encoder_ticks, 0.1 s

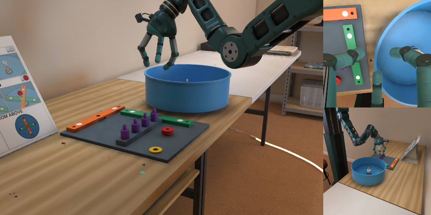R joints 21 44 90 42 -107 120, 606 -126 172, 20 -6 -98, -53 -85 -5, 52, tips 0 -34 152, 30 17 152, -30 17 153. Torso joints 624. Base. Camera 50 788 370, 48 -82 -31, -86 -51 1
2289,2546,3078,2527,828,3411,52,0,-34,152,30,17,152,-30,17,153,624,0,0,2048

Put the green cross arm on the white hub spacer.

2265,2566,3004,2543,799,3333,51,0,-34,152,30,17,152,-30,17,153,624,0,0,2048
